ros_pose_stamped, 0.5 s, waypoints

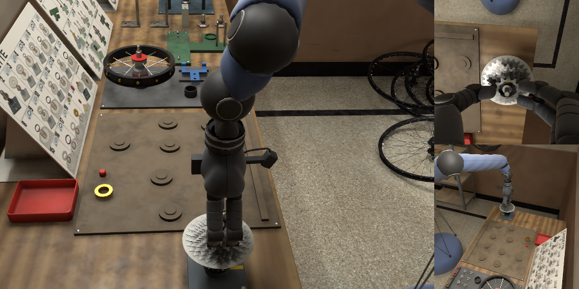R 734 -447 129, 0 0 -100, 65 76 0, 38, tips 0 -30 159, 15 30 160, -15 30 160. Base. Camera 1137 -88 728, -58 -54 -62, -70 71 4
pose: {position: {x: 0.7337, y: -0.4474, z: 0.1288}, orientation: {x: -0.344, y: -0.939, z: 0.000, w: 0.001}}
gripper: {position: 0.0378}
thumb: {thumb_x: 0.0000, thumb_y: -0.0304, thumb_z: 0.1586}
index: {index_x: 0.0152, index_y: 0.0301, index_z: 0.1600}
middle: {middle_x: -0.0152, middle_y: 0.0297, middle_z: 0.1599}
base: {forward: 0.0000, left: 0.0000, turn_left: 0.000}

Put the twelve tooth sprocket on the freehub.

pose: {position: {x: 0.7326, y: -0.4488, z: 0.1226}, orientation: {x: -0.340, y: -0.940, z: 0.000, w: 0.002}}
gripper: {position: 0.0227}
thumb: {thumb_x: 0.0000, thumb_y: -0.0277, thumb_z: 0.1575}
index: {index_x: 0.0152, index_y: 0.0282, index_z: 0.1596}
middle: {middle_x: -0.0152, middle_y: 0.0275, middle_z: 0.1592}
